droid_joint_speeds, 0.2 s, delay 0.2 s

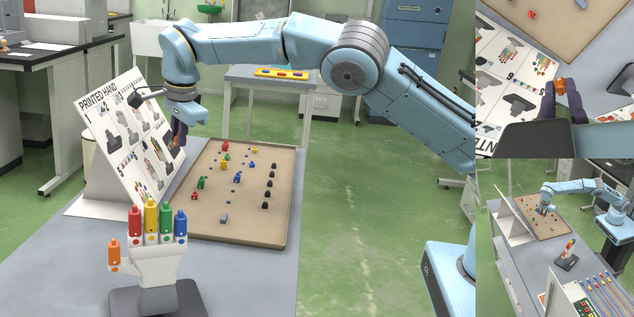R joints -9 53 -34 52 -2 90 88, 734 -63 1103, 8 -8 -99, -74 66 -11, 15. Torso joints 582. Base. Camera 469 842 1430, 13 -92 -37, -98 -17 7

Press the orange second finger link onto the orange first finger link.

[-0.31, 0.10, -0.21, -0.38, -0.12, 0.49, 0.80, 1.00, 0.000, 0.000, 0.000, 0.00]
